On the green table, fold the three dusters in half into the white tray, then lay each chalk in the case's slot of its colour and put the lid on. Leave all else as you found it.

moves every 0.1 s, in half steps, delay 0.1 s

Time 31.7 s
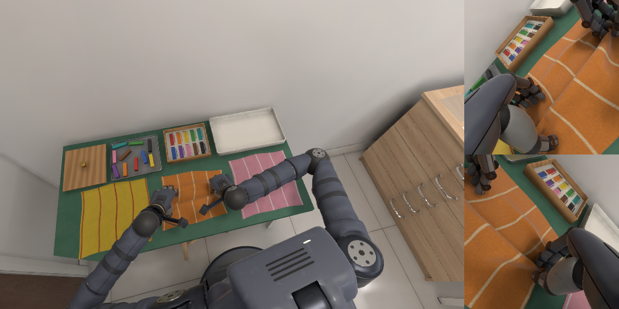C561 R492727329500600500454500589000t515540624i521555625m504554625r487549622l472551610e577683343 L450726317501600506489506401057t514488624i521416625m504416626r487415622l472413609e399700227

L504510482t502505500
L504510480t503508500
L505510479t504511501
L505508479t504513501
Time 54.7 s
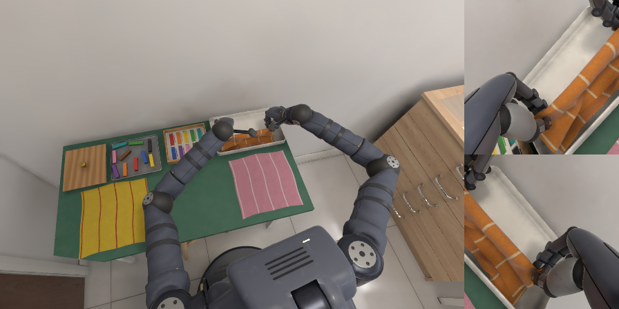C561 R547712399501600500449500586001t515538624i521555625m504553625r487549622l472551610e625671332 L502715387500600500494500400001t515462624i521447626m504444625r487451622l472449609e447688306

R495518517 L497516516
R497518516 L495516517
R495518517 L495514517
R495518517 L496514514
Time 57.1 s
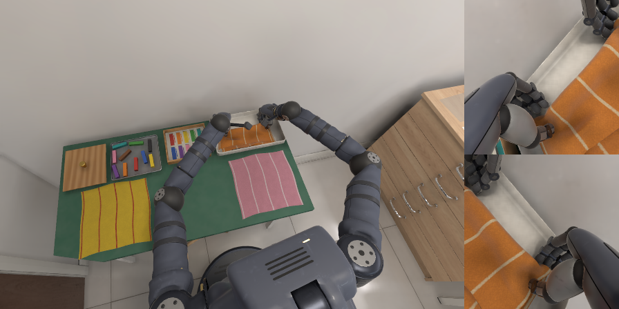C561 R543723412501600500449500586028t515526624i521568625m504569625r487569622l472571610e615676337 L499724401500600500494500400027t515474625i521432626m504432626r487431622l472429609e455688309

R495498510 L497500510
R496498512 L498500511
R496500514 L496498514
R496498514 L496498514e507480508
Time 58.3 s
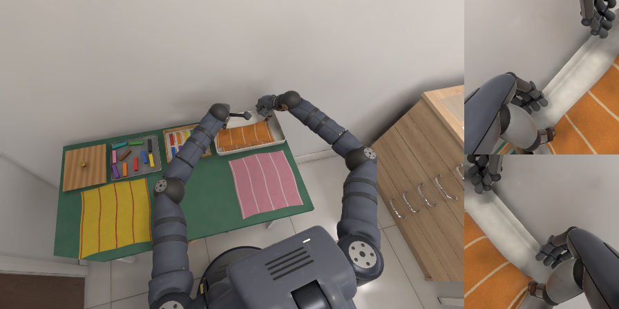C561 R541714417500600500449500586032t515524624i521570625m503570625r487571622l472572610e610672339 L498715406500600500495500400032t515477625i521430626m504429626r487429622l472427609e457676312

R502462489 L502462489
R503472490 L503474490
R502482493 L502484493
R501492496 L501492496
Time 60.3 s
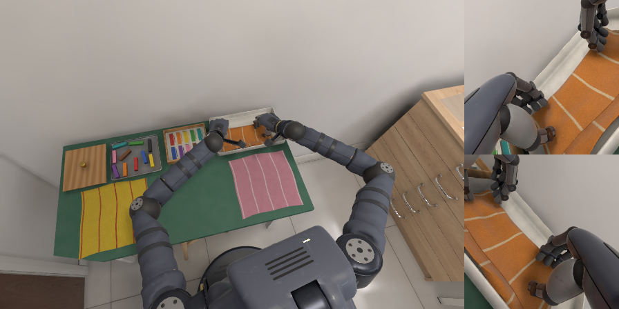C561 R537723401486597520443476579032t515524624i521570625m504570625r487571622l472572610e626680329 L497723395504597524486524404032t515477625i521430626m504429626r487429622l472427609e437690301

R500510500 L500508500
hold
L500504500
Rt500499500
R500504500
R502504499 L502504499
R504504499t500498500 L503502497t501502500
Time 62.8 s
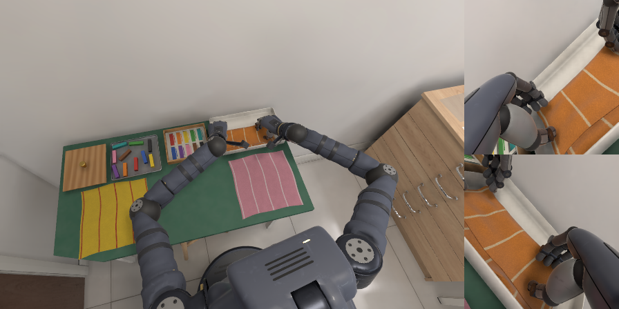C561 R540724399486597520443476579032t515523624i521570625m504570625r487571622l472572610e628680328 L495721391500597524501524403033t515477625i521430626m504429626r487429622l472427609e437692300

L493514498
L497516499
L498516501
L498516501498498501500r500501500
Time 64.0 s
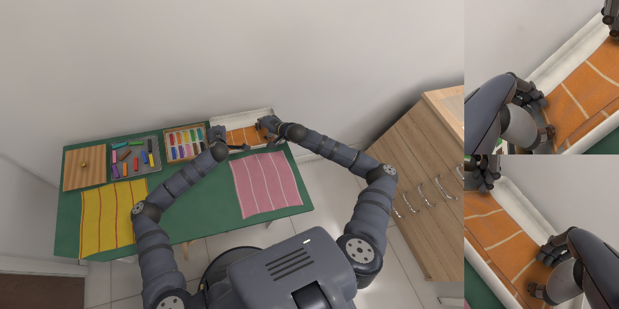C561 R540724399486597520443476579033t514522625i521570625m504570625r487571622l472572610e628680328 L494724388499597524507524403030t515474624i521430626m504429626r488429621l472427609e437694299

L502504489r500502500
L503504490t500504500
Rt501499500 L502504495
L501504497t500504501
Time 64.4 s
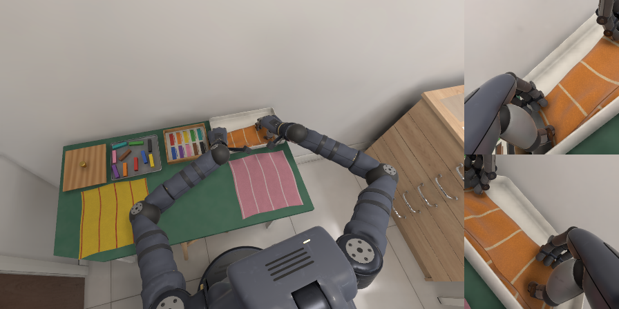C561 R540724399486597520443476579033t514522624i521570625m504570625r487571622l472572610e628680328 L495724386499597524507524403031t515476624i521430626m504429626r487430621l472427609e436694299

Rt501499501
Rt501500501 Lr500499500
Lt500504501
hold
R499504503 L500504500r500499500
R499496503 L500496500
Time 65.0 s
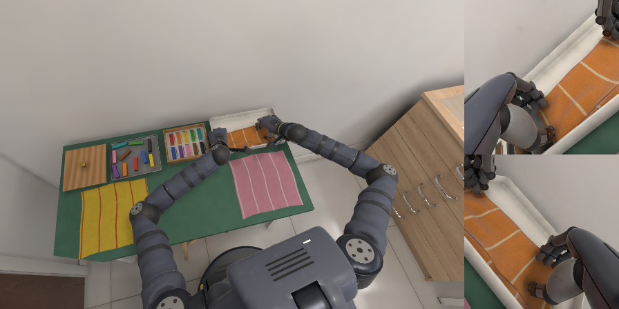C561 R540724399486597520443476579032t515523625i521570625m504570625r487571622l472572610e629680328 L495724385498597524507524403031t515476624i521430626m504429626r487430621l472427609e436694299

R498486501t501499500 L501486502t500504501
R500470500 L501472504
R502458499t500500499 L503458501t500499500
R502452495 L505452496500502500500t500497500
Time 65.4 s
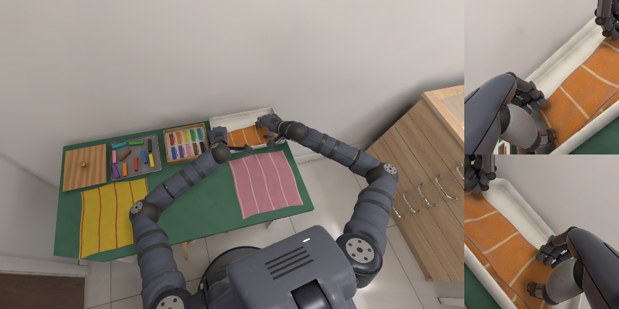C561 R540721400486597519443476579033t515522625i521570625m504570625r487571622l472572610e629679328 L496721386499597524507524403035t515480625i521430626m504429626r487429621l472427609e436693299

R507452489497500499500t500499500i500503500m500502500r500503500l500503500 L510452492498502501500t500499499i500497499m500498499r500497500l500497500
R514458480492502496500 L514458485492504501500i500497500
R520466472489504493500t500497500i500504500m501504500r500504500l500504499 L519464476487506500500t500502500i500497500m500497500e505472513
R523472469489506491500t500497500 L522470471485508499500t500503500i500497500m500497500r500498500l500498500e502470512
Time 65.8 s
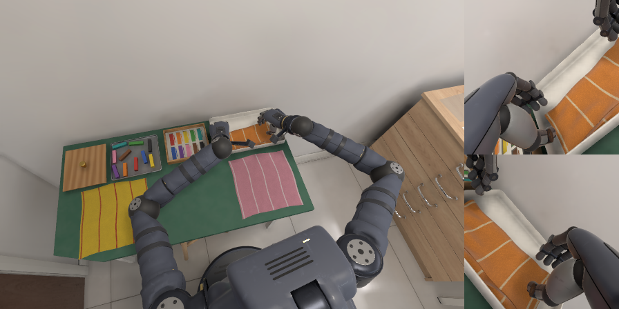C561 R541711397488598517443479580035t515521625i521572625m503572625r487573622l472575610e630674328 L497711384499598521505521402035t515478624i521428625m504428625r487427621l472425609e437688301

R527474467489506491500t500496500i500503500m500504500r500503500l500503500 L521474469485508499500t500504500i500496500m500496500r500496500l500496500e506476511
R526474466487504492500r500503500l500503500 L521474469485508501500
R524474466487504492500t500496500i500503500m500503500r500503500l500504500 L521474469485508501500t500503500i500497500m500497500r500497500l500497500
R523478469489506491500i500503500r500503500 L520474472485506501500t500503500i500498500m500497500r500498500l500498500
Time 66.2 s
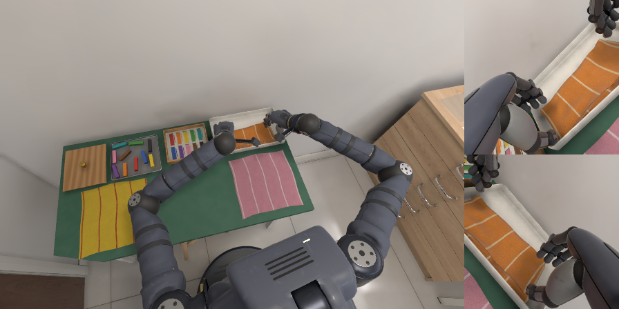C561 R547705389494599509446489583043t515518625i521576625m504576625r487577622l472579609e634670326 L502705377500599510500510401043t515482624i521424625m504424625r487423621l472421609e438683304

R520480472489504493500i500503500m500503500l500502500 L519478476487506500500i500498500r500497500l500498500
R516486478492502494500m500502500 L515484482491504499500r500498500
R510490486494502496500t500499500 L508490487494504500500i500499500
R504494492 L504496492
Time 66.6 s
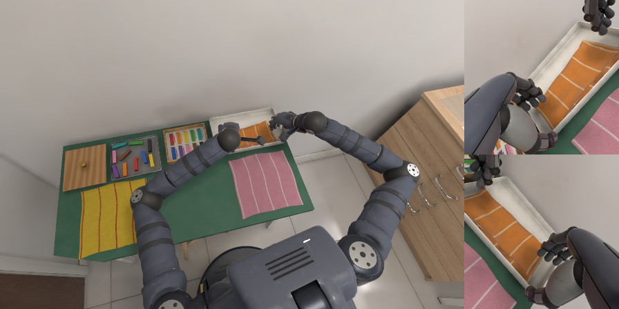C561 R552701383499600501448498585049t515515624i521579625m504579625r487579622l472581609e636667324 L506700371500600502495502400049t514485624i521421625m504421625r487420621l472419609e440680306

hold
hold
R497504510i500499500m500499500 L498504507
R491508518t500501500i500500501m499500500r500499500l500499500 L495508517497498499500t501499500r500502500l501501500
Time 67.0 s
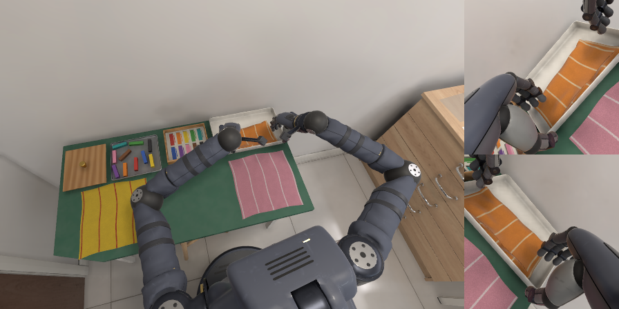C561 R553700382500600500448500586050t515514624i521579625m504580625r487579622l472582609e636667324 L507700370500600500494500400049t514485624i521421625m504421625r487420621l472419609e440679306

R486516528497498499500t500506500i500498500m500499500 L490514527496498499500t501494500i500503500m500501500
R485520537497496497500t500503500i500497500m500497500r500498500l500497500 L488518532t500498500m500503500r500503500l500502500
R483522544497496497500t500508499i500495499e470502523 L487522536496500501500t500493499i500504500m500502500
R480522545497498499500t500501500i500497500m500497500r500497500l500497500e466502524 L488522538496500499500t499500500i500502500m500503500r500502500l500503500
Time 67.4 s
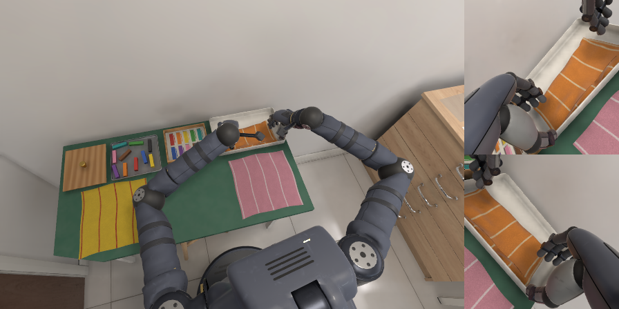C561 R550703388501600499447502585045t515518625i521577625m504578625r487578622l472580609e631668328 L505703375500600498495498400044t515482625i521423625m504422625r487422621l473420609e442680307

R480520545497498499500t500504500m500499500e462502526 L488522538496498499500t500497500i500502500m500501500l500502500
R480522545497498499500t500499500i500499500m500498500r500497500l500498500e462506524 L486522539t501493499i500504499m500502500r500502500l500503500
R480522547499496498500t500503500i500498500 L488522538498500501500t500499500i500501500m500501500r500502500
R480522547499496498500t499500500i500498500m500497500r500498500l500498500 L488522538496500499500t500494499i500504500m500502500r500503500l500502500
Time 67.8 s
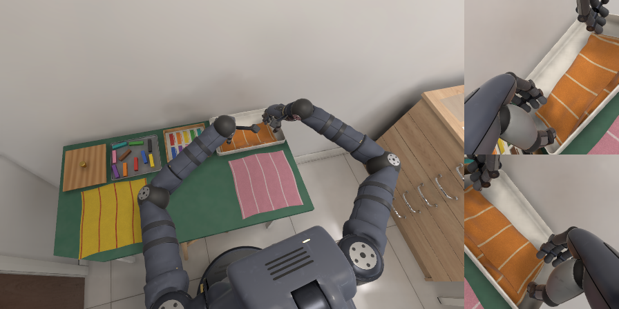C561 R546708398503600496446505584038t515521624i521574625m504575625r487575622l472577609e623669334 L502708384500600494496494400037t515478624i521426625m504424625r487424621l472423609e445680308

R482522545497498499500t500505500i500498500m500499500 L486524539496498499500t500501500i500499500m500500501
R481524543497498499500t500500501m500498500r500498500l500498500 L488522538496498501500t500495500i500502500m500501500r500502500l500502500
R483524538499498498500t501504499i500498500 L490520531t500503501i500500501m500503500
R489522529499498498500t500498500i500499500 L493520523498500501500t500499500i500502500m500502500
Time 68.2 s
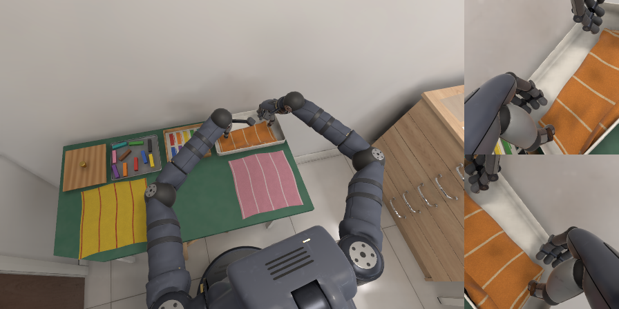C561 R542713408504600493443508582033t515524625i521572625m504573625r487573622l472575609e613670338 L499713392500600490497490401033t515475624i521428625m504426626r487427621l472425609e451679310

R493518517m500499500 L494518515t500504500i500501500m500502500
R495516510 L497518510i500500499
R496516508 L496518508i500499500
R498518507 L498520507
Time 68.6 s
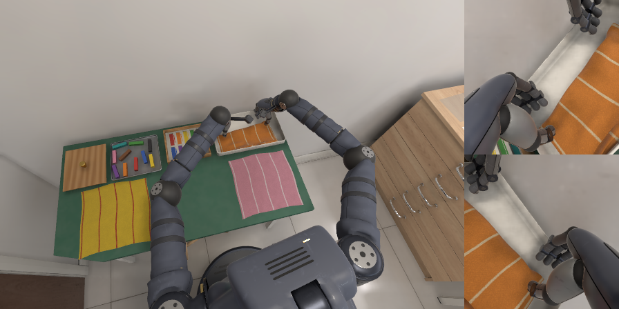C561 R540717413505600493443509581034t515523624i521571625m504572625r487572622l472574609e608672340 L498717396499599489496489401033t515477624i521429625m504428625r487428621l472426609e454679311

R499520504 L499520504
R499520503 L499520503
R499520503 L499520503
R499520503 L499520503
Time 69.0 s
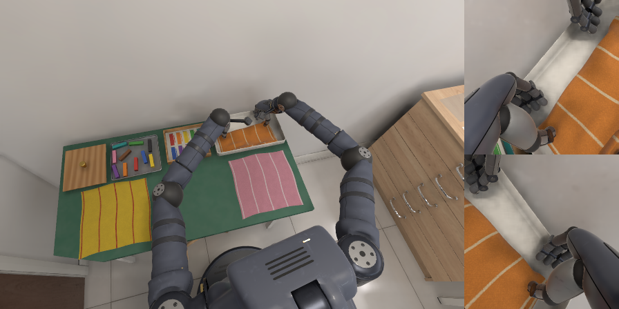C561 R540722414505600493443509582034t515522624i521571625m504571625r487572622l472574609e607674340 L498722398499599489497489401034t515478624i521429625m504428625r487428621l472426609e455681310

R499518503 L499518503
R499516503t500501500r500498500l501497500 L499516503t500498500i500502500m500502500r500502500l500502500
R500510500499500498500t501506499i500498500m500499500 L500510500t500494499i500503499
R503508497497500497500t501514497i500495499m500497499r500494500l500494500 L499508496497500499500t501486497i500507499m500504499r500506500l500506500
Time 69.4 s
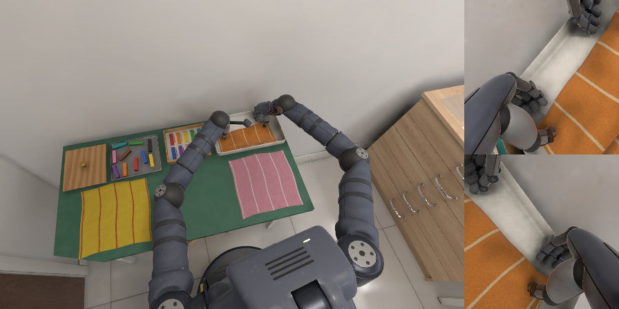C561 R539725415505600493443508582033t515522624i521570625m504571625r487572622l472574609e606675340 L498725398499599490496490401033t515477624i521430625m504429625r487428621l472426609e456683310

R503508497t502522494i500489498m500494499 L498508494496500499500t502477493i500512497m500506498
R505508496497500497500t502521493i500488497m500493498r500496500l500496500 L498506494t502478493i499512497m500507498r500505500l501505500
R504506494497500497500t502518493i500489497m500493498r500497500l500497500 L500504494496500501500t502483494i499510497m500507499r500504500l501504500
R504504494495500498500t501514494i499490497m500493499r500496500l500496500 L501502496496500499500t501488495i500509498m500506499r500504500l500504500
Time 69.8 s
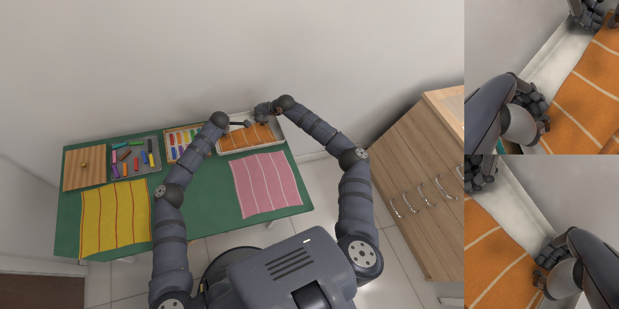C561 R539726414506599492443510581005t517543619i521561623m504565624r487566622l472568609e606675340 L498726397500599488496488401002t517456618i521441622m504436623r487434621l472432609e455683310

R504502494r500496500 L501502496496500499500t501490496i500509497m500505499r500504500l500504500
R505504496t501512495i499489497m500496499r500496500l500497500 L499502496496500501500i500509497m500504499r500504500l500504500
R505504496497500497500t501513494i500487496m500496499r500496500l500496500 L499502496496500501500t501492497i499510497m500504500r500504500l500504500
R505504496t501512495 L499502496t501494498i499509498r500504500l500503500
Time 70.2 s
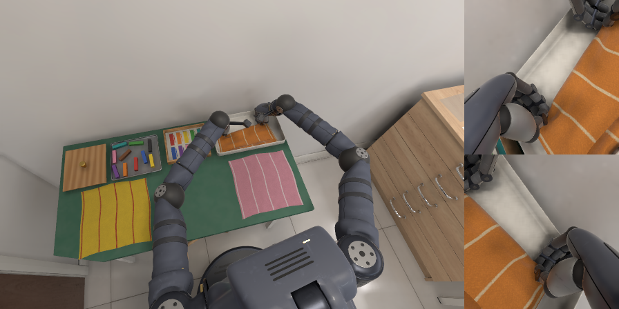C561 R540726413507599490443512581000t517547618i520560623m504559623r487561622l472564609e606675340 L498726396500599486496486401000t517450617i521443623m504442622r487439621l472438609e456683310

Rt501509496i500488497m500497500r500497500l500497500 L499504496t500497499i500508498r500503500l500503500
Rt500506498i500490497m500499500 Lt500501502i500506499m500501501r500503500l500503500
Rt500503500i500492499m500500501r500498500l500498500 Lt499504503i500504500m500500501
Rt499499501i500494499 Lt499506503i500502500m500499501r500502500l500502500
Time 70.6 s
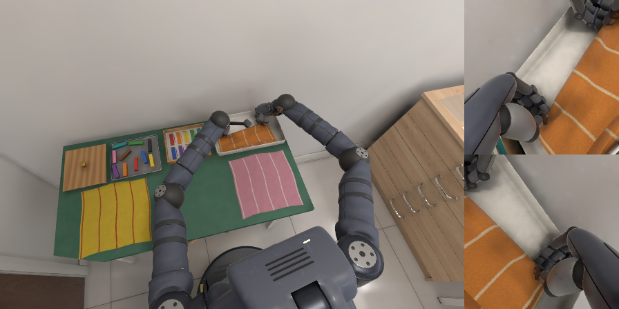C561 R540726413508599489443513581000t517547619i521560624m504557623r487558622l472560609e606675341 L498726396500599485496485401000t517452619i521443624m504444623r487444621l472442609e456683310

Rt499497502i500496499m500501501r500498500l501498500 Lt499505503r500503500l500502500
Rt499496502i500497499l501498500 Lt500505502i500501500l500502500
Rt499495502i500498500m500501501 Lt500504502i500499501m500500501
Rt499495502i500500501l500499500 L500504500498500501500t500504501
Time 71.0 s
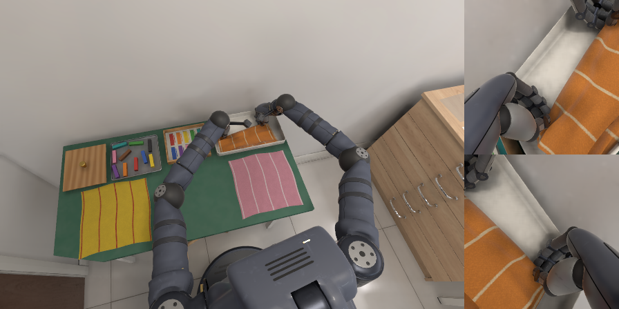C561 R540726413508599489443513581000t517543622i521558624m504558624r487556622l473558609e606675341 L498726396500599485496485401000t515458622i521445624m504443624r487447622l472444609e456683310

Rr500499500 Ll500501500
Rt499497501l500499500 Lr500501500
Rr500499500
Lt500501501
Rt500499500
R502500499 L498500501
R502494499t500499500 L498492501
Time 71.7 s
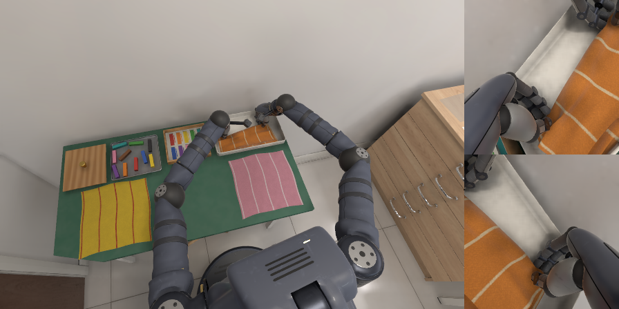C561 R540726412508599489443513581005t515538624i521557625m504559625r487554622l473556609e606675341 L498726396499599485496485401003t515463624i521445624m504444625r487448621l472446609e456683310

R502488499t500497500i500503500m500502500r500503500l499503500 L500486500t500503500i500496501m500497501r500496500l500497500
R499480498t500495500i500504500m500503500r500506500l500507500 L501480497m500497500r500493500l500494500
R497478499t500486501i500512501m500512501r500517500l499515500 L501480497t500512500i500488500m500488500r500484501l500488500
R497482497i500511501r500514500l500514500 L501482497502500499500t500513500i500487500m500488500r500487500l500485500e492488503
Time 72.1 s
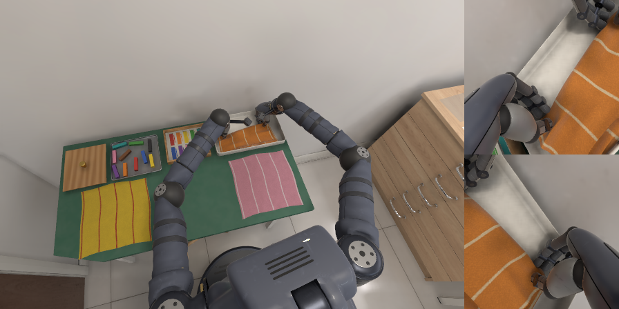C561 R541723412508599489443514581010t515535624i521560625m504561625r487557622l472559609e606674341 L498723396499599484496484401008t515465624i521442625m504441625r487445621l472443609e456682310

R499492496508500506500i500508500m500508500 L505490496510500499500m500490500
R499498496514500510500r500504500l501505500 L504496494516500499500r500494500l501492500
R499502496509500507500 L502502495513500500500
R499504498503500503500 L499504498r500497500
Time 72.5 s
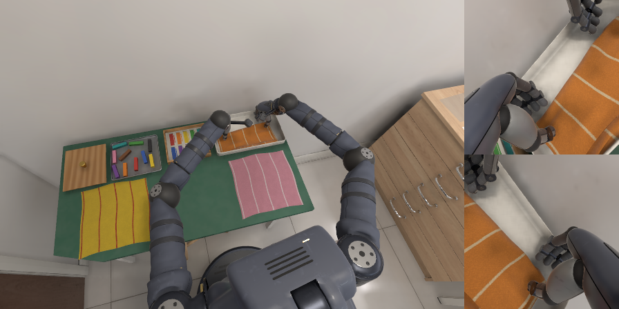C561 R540721412505600494443507582033t515523625i521571626m504571625r487571622l472573609e610674339 L499721395500600491496491400033t515477624i521429625m504429625r487431622l472428609e452682309

R500512500 L500514500
R500520500 L500520500
R500520500 L500520500
R500516500 L500516500
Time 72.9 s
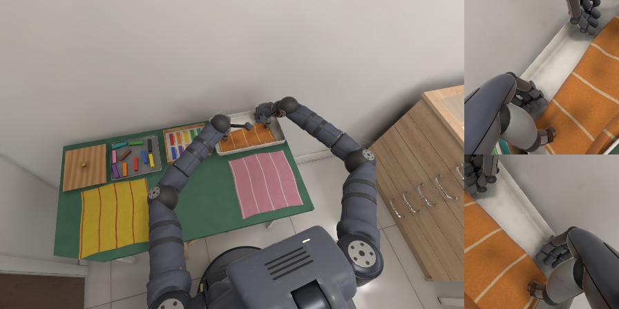C561 R540724412503600496443505582034t515523625i521571625m504572625r487572622l473574609e611675339 L499723395500600493496493400034t515478624i521429625m504429625r487428622l473426609e451684309

R500512500 L500512500
R500508500 L500508500
hold
hold
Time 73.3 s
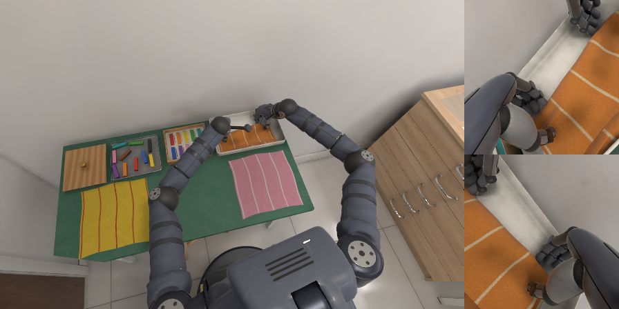C561 R540725412503600496443505582033t515523625i521571625m504572625r487572622l473574609e611676339 L499725395500600494496494400034t515478624i521429625m504429625r487428622l473426609e451685308

R503508497t500504499i500499500r500494500l500494500 L499508498t500497500i500501500r500506500l500506500
R502508495497500497500t500507499i500498500m500499500 L501508496496500501500t501493499i500503500m500501500
R504508494t500507499 L500508494
Rt500504500 L500508494496500499500m500502500r500502500l500502500
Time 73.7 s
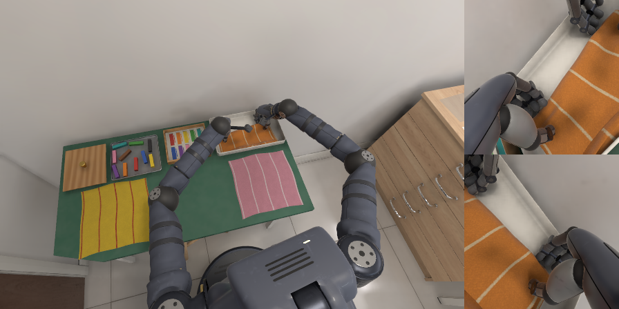C561 R540725411503600496443505582029t515527624i521571625m504571625r487567622l473569609e611676339 L499725395500600493496493400029t515474624i521431625m504429625r487433622l473431609e451685308

R505508496497500497500t500503500i500497500m500499500r500499500l500499500 L498508494t500498500i500502500m500502500r500502500l500502500
R504508494t500501500m500499500r500499500l500499500 L498508494496500501500t500498500i500502500
R504508494t500502500i500496500m500498500r500498500l500498500 L498508494494500502500i500502500m500502500l500502500
R505508496495500498500m500498500l500498500 L500508494t500498500i500503500r500501500l500502500
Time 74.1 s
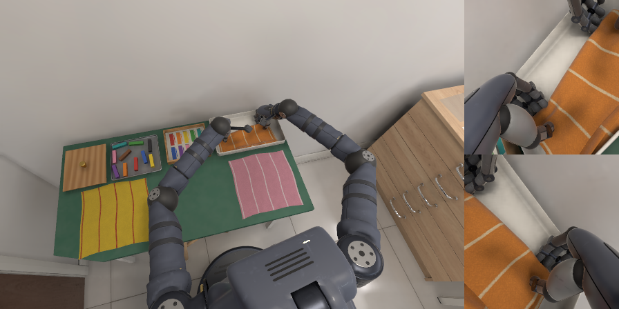C561 R541725411504600495443506582024t515530624i521569625m504570625r487566622l472568609e611676339 L499725394500600492496492400024t516470624i521432625m504431625r487436622l473433609e451685308

R505508496t500502500m500498500r500498500l500498500 L500508494m500502500r500502500
R504508494t500502499i500497499m500498499r500498500l500498500 L498508494496500499500t500498500l500502500
Rt500502499i500497499l500498500 Lt500498500i500502500m500502500r500502500
Rm500498500r500498500 Ll500502500
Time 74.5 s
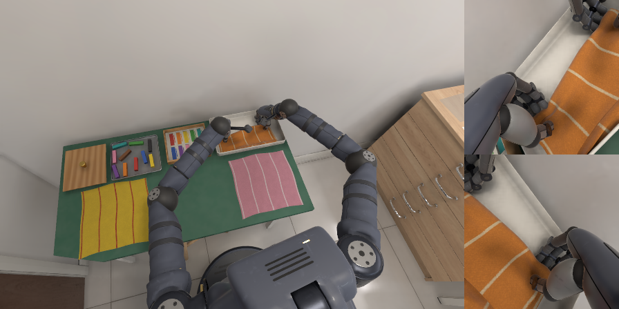C561 R541725410504600494443508582019t515533623i521566625m504567625r487563622l472565609e612676338 L499725393500600490496490401020t516468624i521434625m504433625r487437622l472436609e451685308

Rt500501500i500498500 Lt499498500i500503500m500502500r500502500
hold
Lt500498500i500503500m500502500r500502500l500501500
Rt500501500 Lt500497500r500502500l500502500
Rl500499500 Li500502500m500502500
Ri500499500 L499506498t500497499i500502499r500502500l500502500
Li500503500m500502500r500502500l500502500
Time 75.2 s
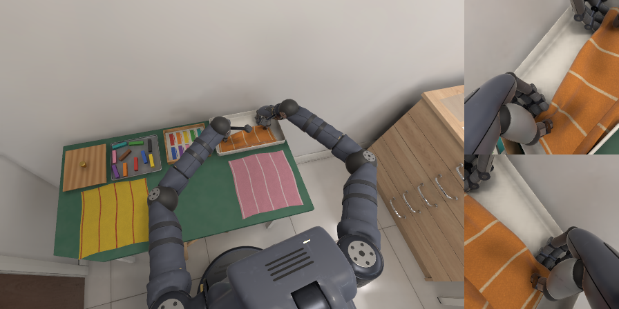C561 R541726410504600494443508582015t516535623i521564624m504566625r487562622l472564609e612676338 L499725393500600490496490401013t516465624i521438625m504436625r487441622l472439609e451685308

R501504497 Lt500498499m500502500
Rm500499500r500499500 L499504498
Lt500498500r500501500l500501500
R501504497t500501500i500499500 L501504497m500501500
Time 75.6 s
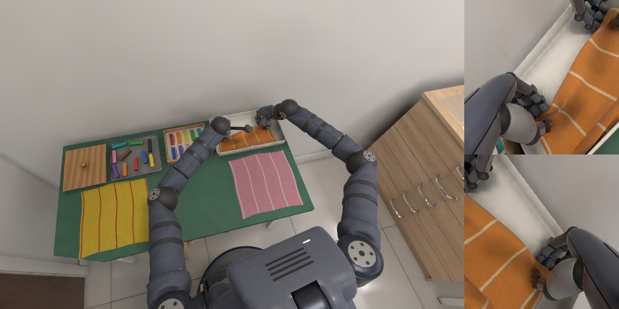C561 R541726409505600494443508582014t516535623i521564624m504565625r487561622l472563609e612676338 L499726392500599490496490401009t516464623i521441625m504439625r487443622l472441609e451685308

L501504496
R501504497l500499500 Lt500498500i500502500m500501500r500501500l500501500
R501504497i500499500 Lm500501500
R501504497 L501504497r500501500l500501500
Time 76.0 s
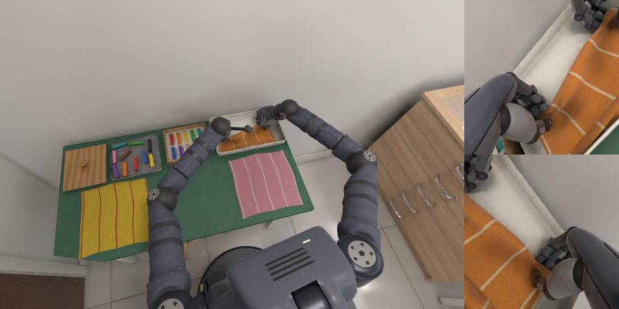C561 R541726409505600493443508582013t516536623i521563624m504565625r487561622l472563609e612676338 L499725392500599490496490401007t516462623i521441625m504440625r487444622l472442609e450685308

R501504497r500499500 Lt500497499i500502499m500502499r500502500l500502500
R501504497t500501500 Li500502499
R501504497 L499504498
Ri500499500m500499500 Lm500501500
hold
Rl500499500 L501502497
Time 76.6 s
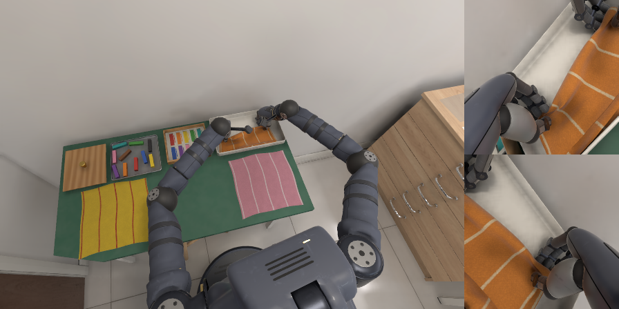C561 R542726409505600493443508582012t516536623i521562624m504564625r487560622l472562609e613676338 L499726392500599490496490401004t515461623i521442625m504441625r487446622l472444609e450686308

hold
Ri500499500
hold
Rr500499500
Rt500503499i500498500m500499500 Lt500497500i500503500m500501500
R501502497t500505499i500497500m500498500 Lt501495499i500504499m500502500
hold
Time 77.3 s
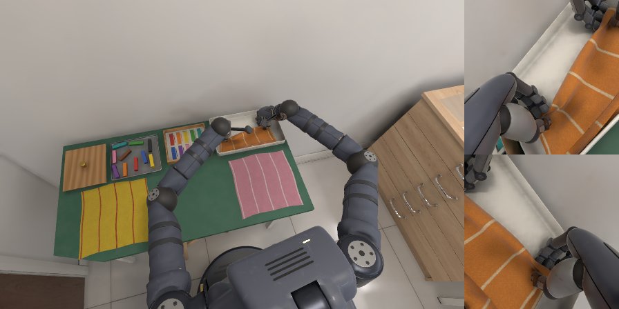C561 R542726409505600493443508582010t516538623i521561625m504563625r487559622l472561609e613676338 L499726391500599489496489401003t515460623i521443625m504441625r487446622l472444609e450686308

Rt500504499i500497499m500498500r500499500l500499500 Lt501494498i500504498m500503499r500501500l500501500
Rt500503499i500497499l500498500
R501500497t500503499r500499500 L500500500
Rm500499500
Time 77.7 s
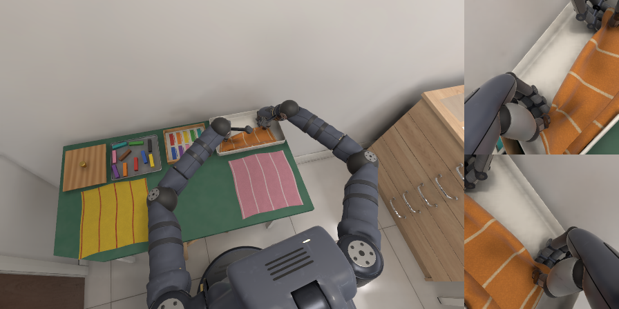C561 R542726408505600493443508582004t516541622i521559624m504561625r487558622l472560609e613676338 L499726391500599489496489401000t515458622i521444624m504443625r487447622l472445609e450686308

hold
Rr500499500 Li499504499
Rm500499500
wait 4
R500498500t500505498i500497499m500498499 L498500501t501494498i500505499
Ri500496499 L498498501
R500496500t500505498 L500496500t501493498m500502500
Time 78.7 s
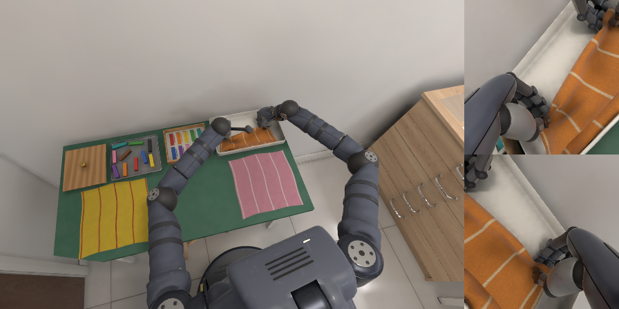C561 R542725408505600493443509582003t516542622i521559624m504560625r487557622l472559609e613676338 L499725391500599489496489401000t515457622i521444625m504444624r487447622l472445609e450686308

R499494498 L500496500i500506498r500501500l501501500
R499492498 L499494498
R501492497 L501490497t501496498i499505498r500502500l500502500
R501488497 L501488497t501498500i499504499
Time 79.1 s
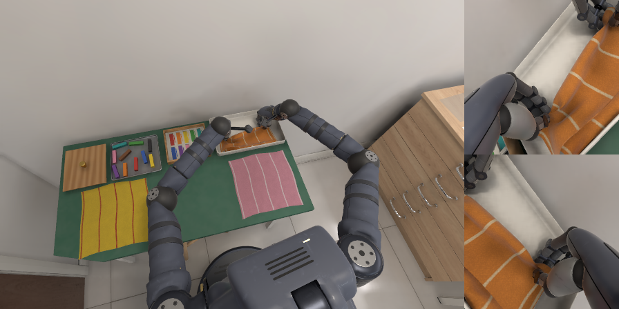C561 R542724408505600493443508582002t516542622i521558624m504560624r487557622l472559609e613675338 L499724391500599489496489401000t515456622i521444625m504445625r487448622l473446609e450685308

R501484496 L502484495t501500500i500503499
R502482493 L502482493
R502480493 L502480493t501501500i500502499m500499500
R502480493 L500480494t500501501i500501500
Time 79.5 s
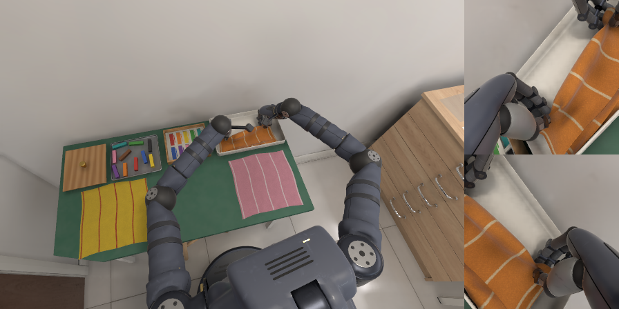C561 R542721407505600493443508582002t516542622i521558624m504560624r487557622l472559609e614674338 L499721390500599489496489401000t515458623i521445625m504445624r487449622l472447609e449684308

R500480494 L500480494t500501501
R500482494 L502482493
R502486493 L502484493t500504501i500498501m500499501r500494500l500495500
R502490495 L501490496
